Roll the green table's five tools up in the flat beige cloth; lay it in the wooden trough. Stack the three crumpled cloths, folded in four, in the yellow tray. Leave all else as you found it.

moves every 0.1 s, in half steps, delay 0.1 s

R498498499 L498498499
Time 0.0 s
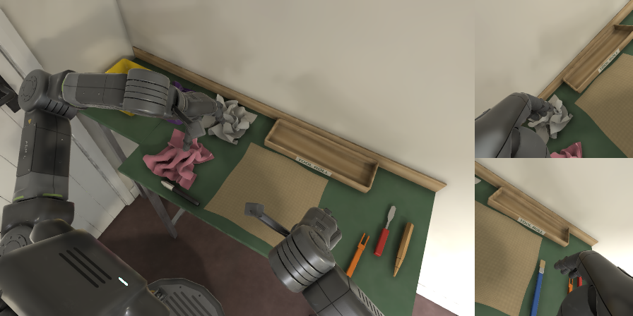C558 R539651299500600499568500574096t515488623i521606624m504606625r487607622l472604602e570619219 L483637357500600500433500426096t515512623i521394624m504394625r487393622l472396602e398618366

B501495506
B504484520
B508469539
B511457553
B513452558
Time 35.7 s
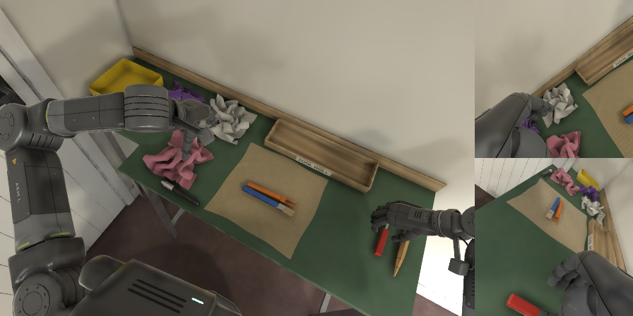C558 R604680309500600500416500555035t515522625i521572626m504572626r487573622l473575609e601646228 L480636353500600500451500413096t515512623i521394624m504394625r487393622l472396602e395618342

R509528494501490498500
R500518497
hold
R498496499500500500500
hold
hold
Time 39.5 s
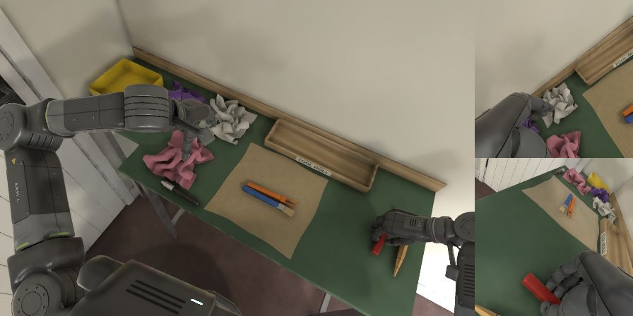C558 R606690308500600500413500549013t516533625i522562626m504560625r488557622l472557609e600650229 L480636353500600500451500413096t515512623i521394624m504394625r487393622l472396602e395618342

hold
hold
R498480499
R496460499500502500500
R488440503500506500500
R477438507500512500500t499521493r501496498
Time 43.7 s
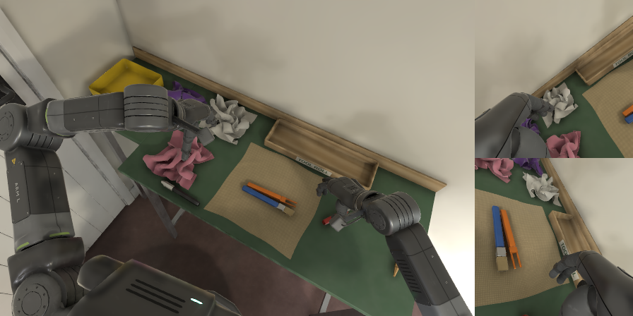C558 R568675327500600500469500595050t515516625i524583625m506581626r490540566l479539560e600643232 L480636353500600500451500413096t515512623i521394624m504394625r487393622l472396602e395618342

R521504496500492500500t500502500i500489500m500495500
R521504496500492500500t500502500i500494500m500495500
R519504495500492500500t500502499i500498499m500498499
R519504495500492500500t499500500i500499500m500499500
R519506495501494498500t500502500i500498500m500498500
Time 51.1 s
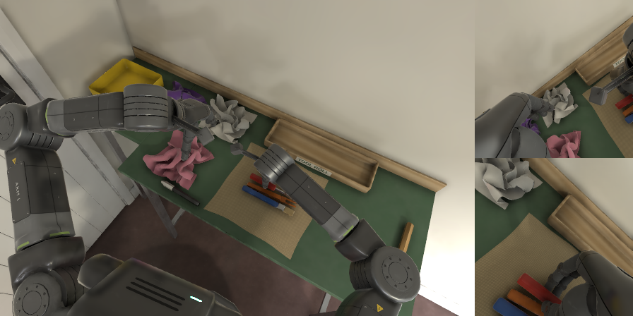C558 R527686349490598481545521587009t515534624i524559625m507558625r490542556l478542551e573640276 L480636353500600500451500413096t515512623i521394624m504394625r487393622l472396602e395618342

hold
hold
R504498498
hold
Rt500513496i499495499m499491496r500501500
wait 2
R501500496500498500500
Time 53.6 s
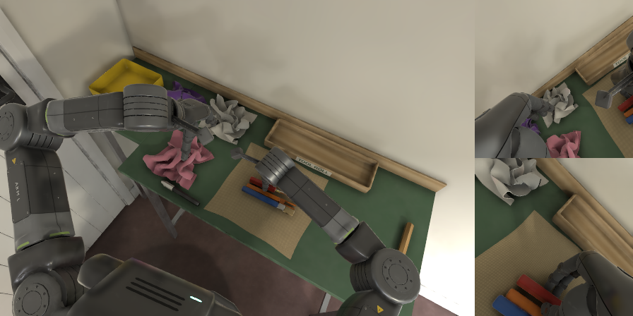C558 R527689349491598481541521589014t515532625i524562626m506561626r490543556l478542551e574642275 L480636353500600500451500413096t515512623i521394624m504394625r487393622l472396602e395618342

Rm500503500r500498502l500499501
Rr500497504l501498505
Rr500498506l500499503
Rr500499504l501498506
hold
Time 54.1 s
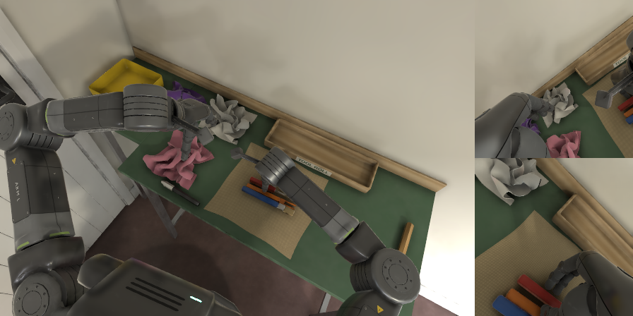C558 R527689349491598481541521589020t515529625i524564626m506564626r490540561l478540555e574642276 L480636353500600500451500413096t515512623i521394624m504394625r487393622l472396602e395618342

Rr500500502
Rr500500502l500500502
Rr500500502
Rr500500502
Rr500500502 Lr500502500
Rr500500502 Li501500500m501500500r500520501l501508504
Li502500500r501552487l503537506
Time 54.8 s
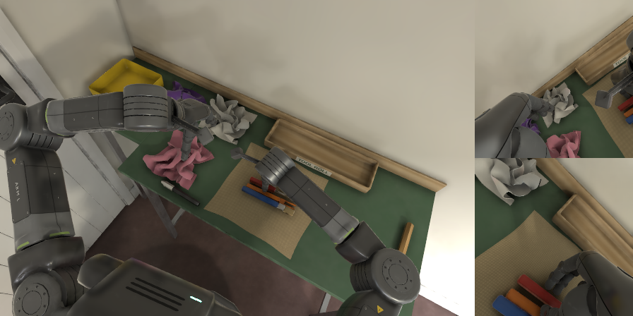C558 R527689349491598481541521589020t515529625i524564626m506564626r490540565l478539559e574642276 L480636353500600500451500413096t515512623i521394624m504394625r488395622l472396602e395618342

Lm502500500r502563458l507561486
Li502500500r502544447l506556457
Lr502516459l505528452
Lr501502485l501504471
Lr500500498l500499493
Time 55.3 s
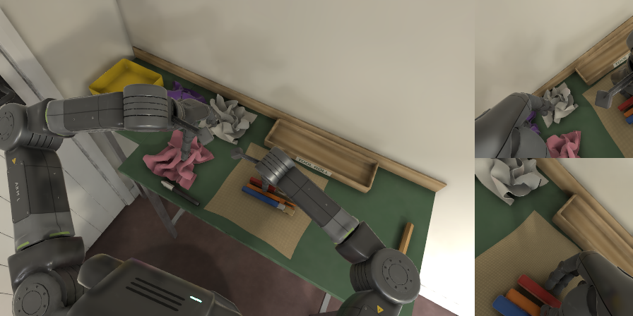C558 R527689349491598481541521589020t515529625i524564626m506564626r490540566l478539559e574642276 L480636353500600500451500413096t515512623i524395624m506394625r490460570l479462565e395618342

R501496496t500498500i500502500m500502500 L500500497t500498501i500506501m500503500r500500497l500500497
R502482497503498500500t500493500i500508500m500508500 L496508495t500492501i500511501m500508500l500500498
R504464498t500491500i500509500m500509500 L493520492499500502500t500489501i500514501m500512500
R514450495503494500500 L490532490t500488501i500512500m500512500
R527446491503488500500 L487540487497500500500t500488500i500511500m500512500
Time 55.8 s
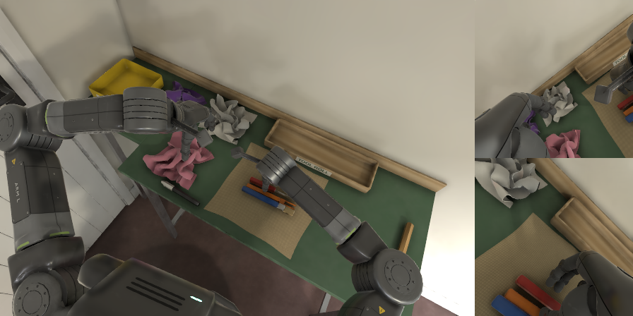C558 R527684349492598482540520590034t515522625i524572626m506572626r490540566l478539559e574640275 L479639352499600499451499413083t515503624i524407626m506403625r490460566l479461560e393620342

R549458479506480499500 L487538487497502500500t500488500i500511500m500512500
R561476469506474499500e551494446 L489528489t500488500i500511500m500512500
R572488462504470501500e557500435 L490524490498500503500t500488500i500511500m500512500
R575488462504468501500e552504432 L487522490498500503500t500489500i500512500m500512500
R574490463504468501500e547508432 L487522490t500490500i500505500m500512500
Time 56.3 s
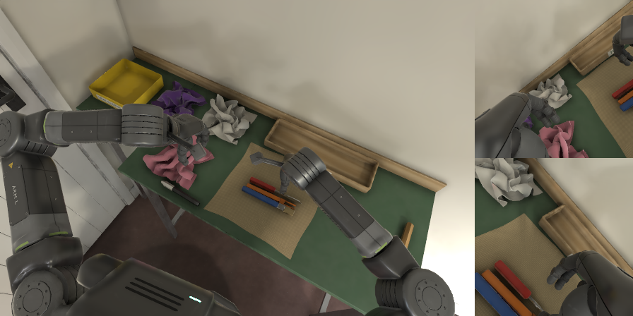C558 R542677343496599485521516597038t515520625i524573626m506573626r490540566l478539559e587638261 L475648350498600497451497413048t515486625i524424626m506422625r490460566l479461560e389624341

R571488463506470499500 L486522492497502500500t500490500i500506500m500505500
R572492462506470499500 L486524492t500497500m500505500
R572490462504468501500 L489522491496500502500t500497500
R572488465504468501500 L489522491t500498499i500502499m500503499
R574490463504470501500 L489522491499500502500t500491498i499505499m500505499r500499498l500500498
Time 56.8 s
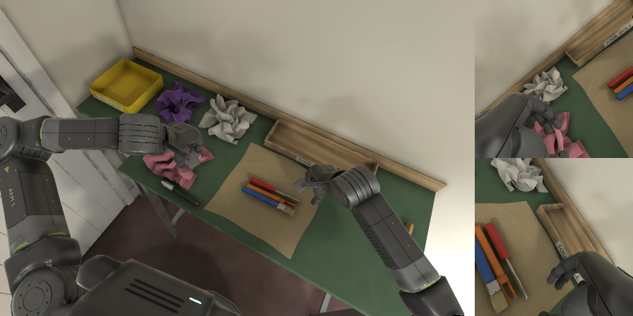C558 R558675335499599488496512599038t515520625i524573626m506573626r490540566l478539559e595640247 L472654348498600495450494414030t515477625i524432626m506431625r490460566l479461560e386627339

R574490463504470498500 L486522492499502502500t500499500i500501500m500501500r500499500l501500500
R571490463506468499500 L486522492t500495500i500502500m500502500r500500499l500500499
R571490463504468501500 L486522492496500502500t500503501i500497501m500498501r500500501l500500501
R571494463504468501500e510500460 L489522491i500498500
R571500463503468500500 L489524491496500502500
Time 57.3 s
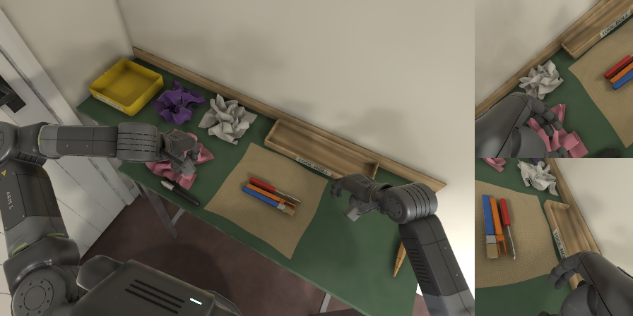C558 R579673326502600493467507594038t515520625i524573626m506573626r490540566l478539559e600642232 L469660346496600492450491414023t515472624i523434625m506434625r490460566l479461559e381630338

R568504464503468500500 L489526491
R566504463503468502500 L487526490499502502500
R566506463503468502500 L486526492499502502500
R568506464503468502500 L488526493496502502500
R567508465502468501500 L489526491
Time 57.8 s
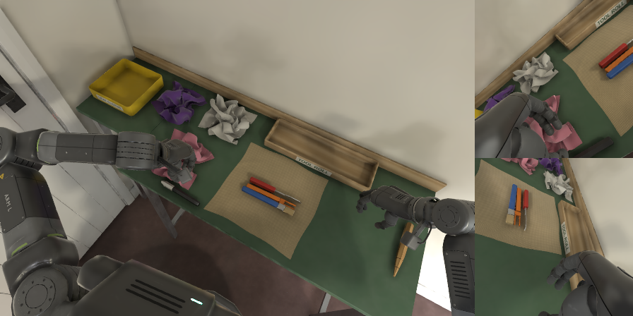C558 R597674317502600497443504582038t515520625i524573626m506573626r490540566l478539559e601644227 L466667345494599491449489415026t515474624i523433625m506433626r490460566l478461560e378633336

R567506465502468501500 L489526491496500502500
R567506465502468501500 L487526490
R565506464503470502500 L487526490498500503500
R564508466502470501500 L489528491498502503500
R552518472503476500500 L489534494e486506492
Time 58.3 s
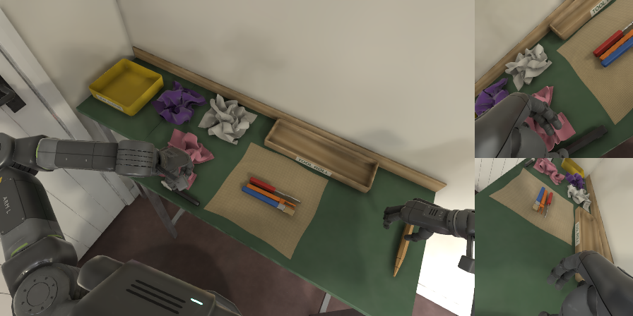C558 R614677308500600499423500564038t515520625i524573626m506574626r490540566l478539559e600644231 L463675342492599488449485415026t515474624i523433625m506433626r490460566l478461560e376636334

R536526480503482500500 L489542494
R520530487500488500500 L492538494
R508524493 L496530495498500499500
R501514498 L497516498
L498504499
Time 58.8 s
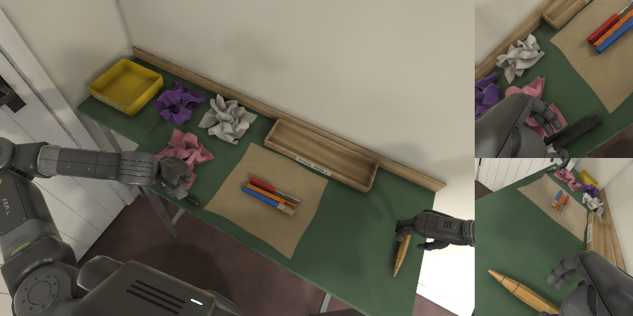C558 R621683305499600500416500554038t515520625i524573626m506574626r490540566l478539559e599646234 L462684341492599486448484416026t515474624i523433625m506433626r490460566l478461560e373638333

hold
hold
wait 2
R496498499 L498496499
hold
hold
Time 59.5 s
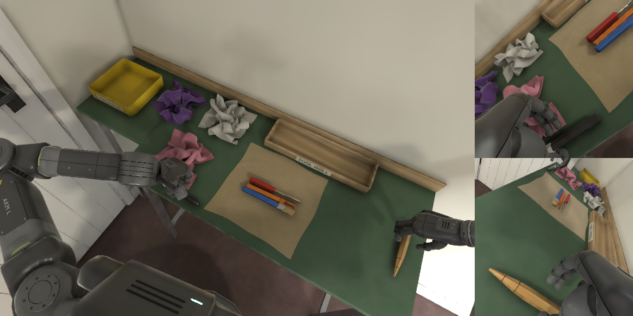C558 R621684305500600500416500554038t515520625i524573626m506574626r490540566l478539559e599646234 L462684341492599486448484416026t515474624i523433625m506433626r490460566l478461560e373638333

hold
R498502499 L498502499503500500500
R498508499e500498500 L498508499
R498514499e501500498 L497516498504500498500
R500518497 L498518499505500496500
R500520497 L497518498506500495500
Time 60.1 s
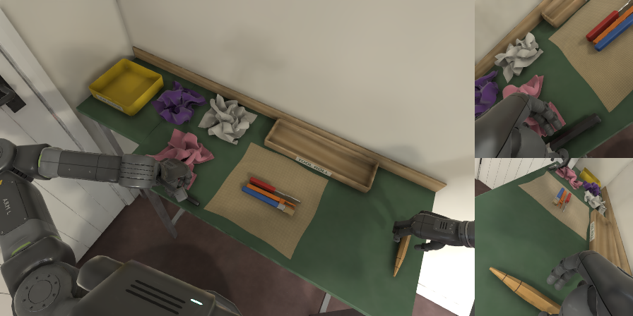C558 R621686305500600500416500554038t515520625i524573626m506574626r490540566l478539559e600646233 L462686341493599489448487415026t515474624i523433625m506433626r490460566l478461560e372639332

R501518498 L498516499505500496500
R500514500 L497514498504500498500
R498508499 L498508499504500498500
R498502499 L498504499
hold
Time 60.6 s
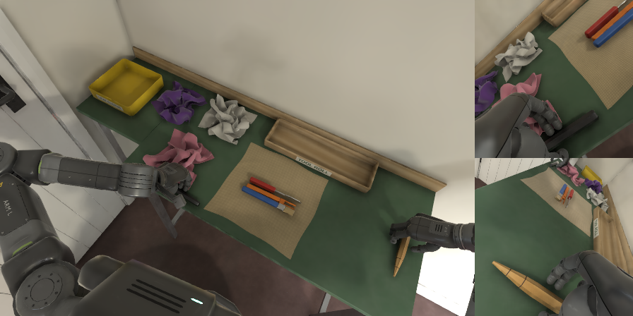C558 R621690305500600500416500554038t515520625i524573626m506574626r490540566l478539559e599648233 L462690342495600493448491415026t515474624i523433625m506433626r490460566l478461560e371641331

R498498499
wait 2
Rt500507500i500494500m500494500 Lt500495500i500504500m500506500
hold
Rt500507500i500494500m500494500 Lt500495500i500504500m500506500
Rt500506500i500494500m500494500 Lt500496500i500504500m500506499
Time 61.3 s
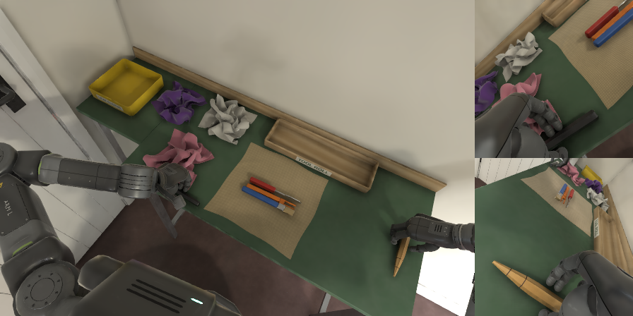C558 R621690305500600500416500554028t515526625i524568626m506568626r490540566l478539559e599648233 L462690342495600493448492415018t515470624i523436625m506438626r490460566l478461560e371641331

Rt500505500i500494500m500494500 Lt500496500i500504500m500506500
Rt500505500i500494500m500494500 Lt500496500i500504500m500506500
Rt500506500i500494500m500494500 Lt500501500i500505500m500500499
Rt500505499i500498499m500498499 Li500505500m500499499
Rt501510497i499496499m500497498r500501498l501500499 Lt500494498i500501499m500504498
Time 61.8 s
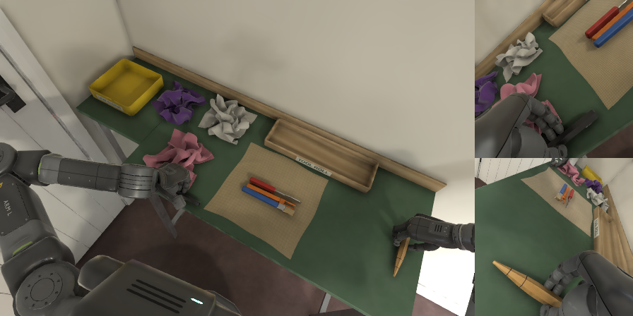C558 R621690305500600500416500554017t515530626i524562626m506562627r490540566l478539559e599648233 L462690342496600493448492415013t515469625i524441626m506442626r490460566l478461560e371641331

Rt501515495i499495498m500495497r500500497l501500497 Lt501487497i499501499m500507499r500500498l501500498
Ri499494498m500494497 Lt501483495i499503498m500508497r500500497
Rt501514496i499491498m499491497r500500497 Li499505498m500508497l501500497
Ri499491497r500500497l501500498 Lr500500497l501500497
Rl501500498 Lr500500497
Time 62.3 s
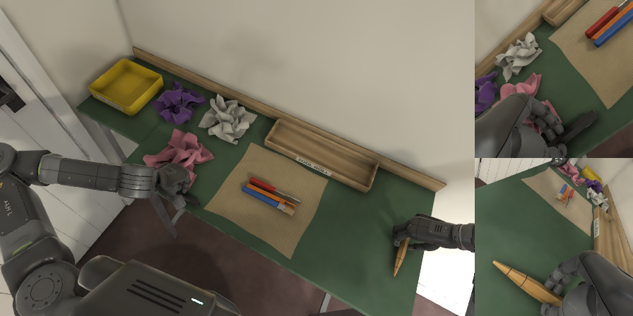C558 R621690305500600500416500554016t515531625i524562626m506563626r490540562l479539556e599648233 L462690342495600493448492415011t516467624i523441625m507442626r490460564l479461557e371641331

Rm500492497r500500497l500500498 Lr500500497l500500498
Ri498493498m500493497l500500498 Lm499509496r500500497l500500498
hold
Rt502515495r500501497l500501498 L501496498r500499497l500499498
L504486501
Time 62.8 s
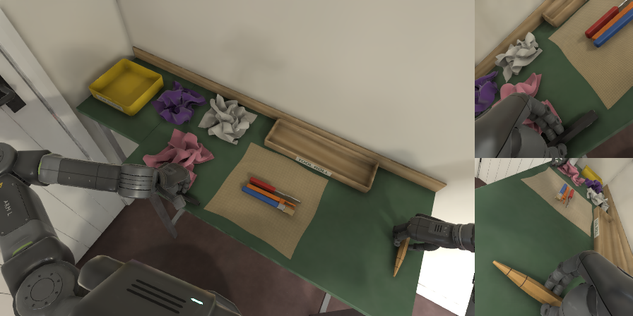C558 R621690305500600500416500554016t515531625i523562626m506562626r491540559l479539553e599648233 L462690342495600493448491415011t516467624i523441625m507442626r490460559l479461554e371641331

L512476501500502500500
L527470501r499499498l500499498
Rt501515496r499501499l500501499 L544472498500502500500
L558478499500502500500e564488541
L567486498500504500500
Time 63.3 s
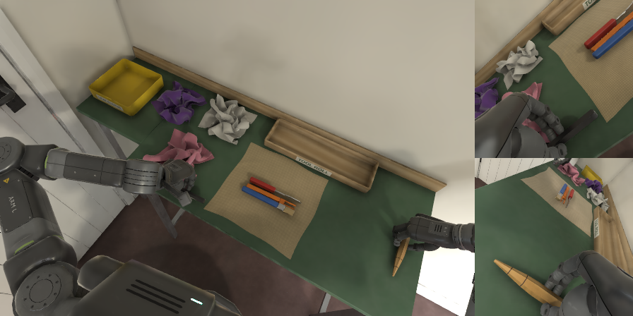C558 R621690305500600500416500554016t515531625i523562626m506562626r490541557l479541552e599648233 L468684342495600493447491416011t516467624i523441625m507442626r490458556l478459551e380639338

Rr500502499 L571490496r500498499l500499500
L571492496
L571490496501502498500
L570488498501504498500
L569490495e575492520
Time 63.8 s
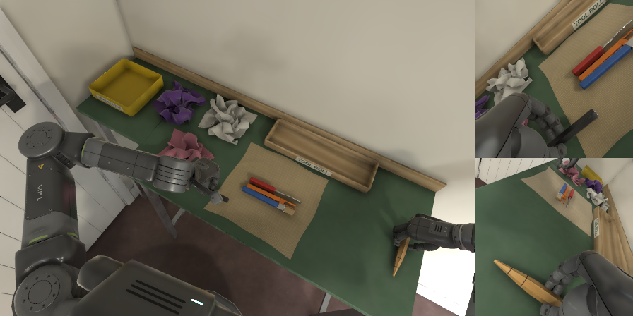C558 R621690305500600500416500554016t515531625i523562626m506562626r490543556l478541551e599647233 L487682342495600493445491417011t516467624i523441625m507442626r490457556l478458551e400638346

L569492495500502500500e575490517
L569494492500502500500
L567496491500504500500
L569498489t500487496m499510495
L569498489501502498500
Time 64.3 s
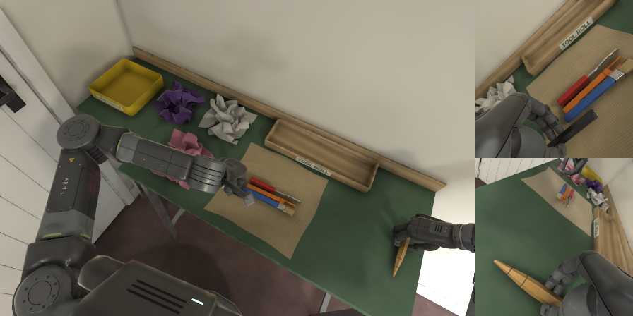C558 R621690305500600500416500554016t515531625i523562626m506562626r490543556l478541551e599648233 L505681340494600493443491419011t516467624i523441625m507442626r490457556l478458551e420637349

L569498489501502498500
L569500489e568496497
L561504489
L552506492500502497500
L533508493
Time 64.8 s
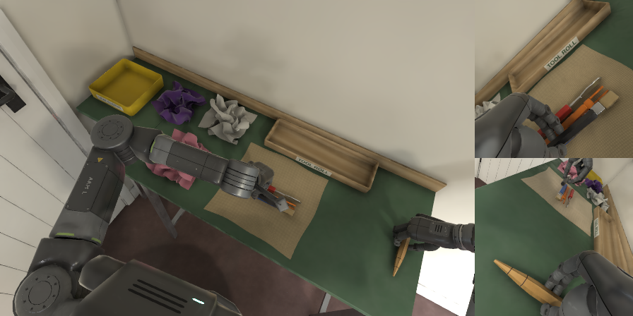C558 R621690305500600500416500554016t515531625i523562626m506562626r490543556l478541551e599648233 L521682338494600493442491419011t516467624i523441625m506443626r490457556l478458551e434636349

L519510495
L507506498
hold
hold
hold
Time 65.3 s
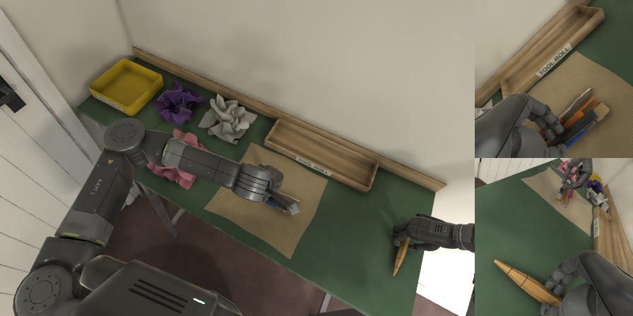C558 R621690305500600500416500554016t515531625i523562626m506562626r490543556l478541551e599648233 L526684337495600493441492420011t516467624i523441625m506443626r490457556l478458551e439638348

hold
hold
L496496499
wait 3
L498502499i500504499m499510495
Rt500515496l500501500 L499506502500498500500
L499510502
L499510502500496500500
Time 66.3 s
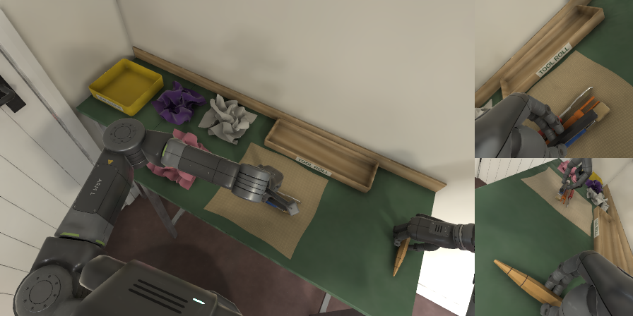C558 R621690305500600500416500554016t515531625i523562626m506562626r490543556l478542551e599648233 L526685338495600493442492419011t516467624i524441625m506443625r490457556l478458551e439638348

L499508502
L499506502
hold
hold
hold
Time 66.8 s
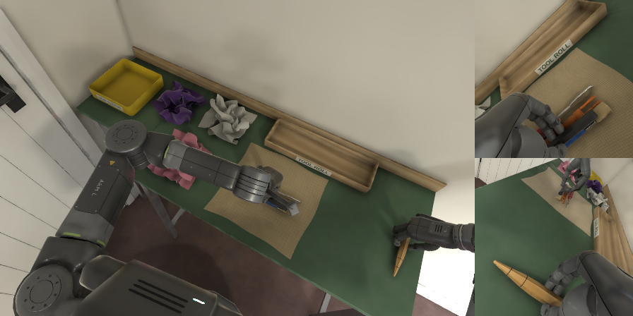C558 R621690305500600500416500554016t515531625i523562626m506562626r490543556l478542551e599648233 L526687338495600493443491418011t516467624i524441625m506443625r490457556l478458551e439639348

Lt500493498i499502499m500505497
Lt500501500i500501500m500501500
Li500499500m500499500
Lt500501500i500498500m500498500
Lt500501500i500497500m500497500
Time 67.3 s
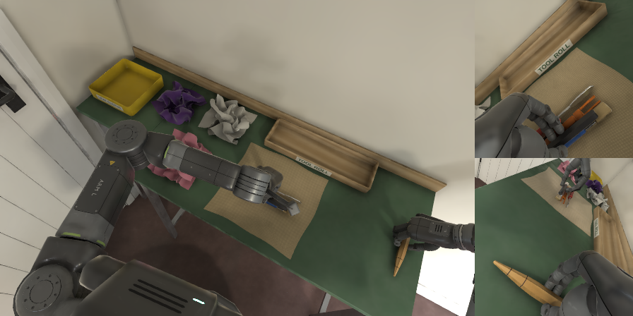C558 R621690305500600500416500554016t515531625i523562626m506562626r490543556l478542551e599648233 L526687338495600493443491418014t516469625i524440625m506441626r490457556l478458551e439639348

Lt500502500i500497500m500497500
Lt500503500m500497500
Lt500502500i500498500m500496500r500501502l500501501
Lt499500500r500502504l501502503
Lr500504505l501502506
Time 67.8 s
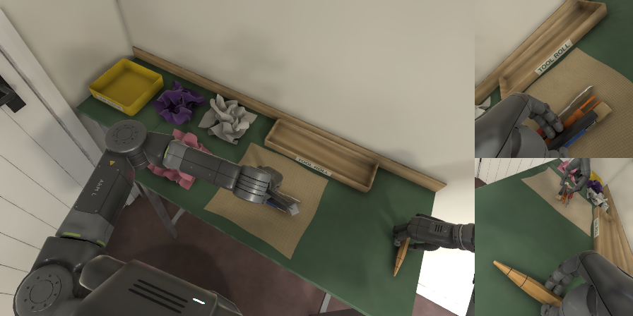C558 R621690305500600500416500554016t515531625i523562626m506562626r490543556l478542551e599648233 L526687338495600493443491418021t516472625i524436625m506436626r490458557l478459552e439639348

Lr500502506l500500504
Lr500500504l500501503
Lr500499503l500500502
Lr500500502
Lr500500502l501500502
L497496500t500502500i500497500m500498500r500500502
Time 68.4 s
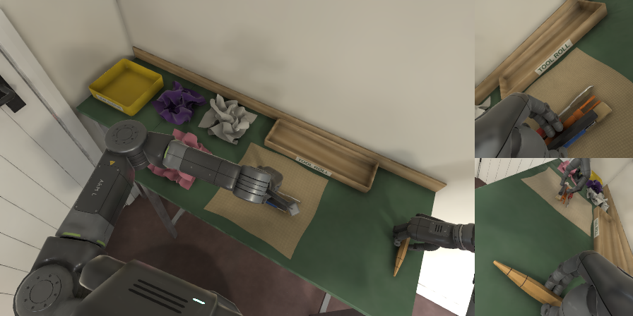C558 R621690305500600500416500554016t515531625i523562626m506562626r490543556l478542551e599648233 L526687338495600493443491418020t515471625i524436625m506436626r490460564l478460558e439639348

L497482500t500505500i500495500m500495500
L493466500l500501501
L480454500500502500500
L461454498500506500500e466472504
L441464495503508500500
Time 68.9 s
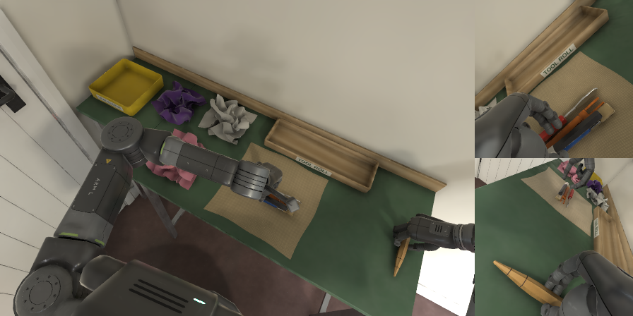C558 R621690305500600500416500554016t514531625i523562626m506562626r490543556l478542551e599648233 L523679338495600493441492419030t515476625i524431625m506431626r490459566l478461560e435635349

L423478492503510500500
L416488491501510498500
L416490491501512498500
L422490490501510498500
L428490493501510498500
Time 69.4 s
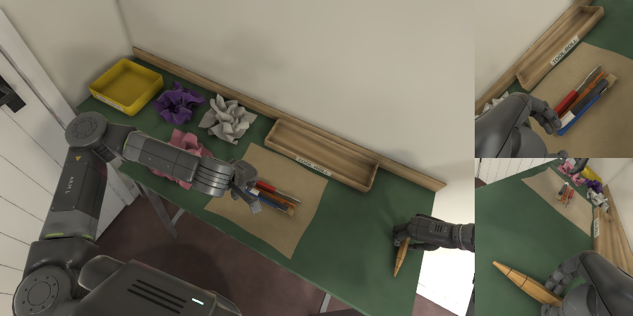C558 R621690305500600500416500554016t514531625i523562626m506562626r490543556l478542551e599648233 L506676336496600495435494424030t515476625i524431625m506431626r490459566l478461560e420634349

L444492495
L461494495500504500500
L480496497
L493496500500502500500
hold
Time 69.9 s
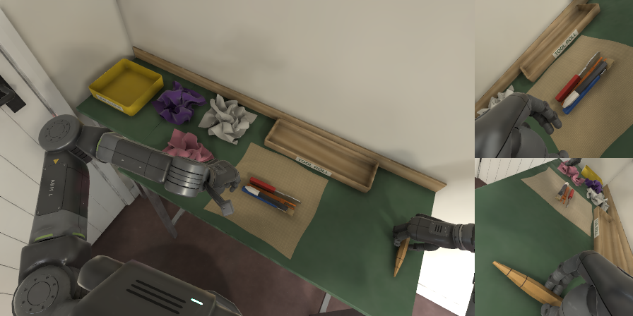C558 R621690305500600500416500554016t514531625i523562626m506562626r490543556l478542551e599648233 L495674335497600496432495427030t515476625i524431625m506431626r490459566l478461560e406635348

hold
hold
R496482499
R492464501500502500500
R480452507500508497500
R466454512498516499500t502515496i500493498
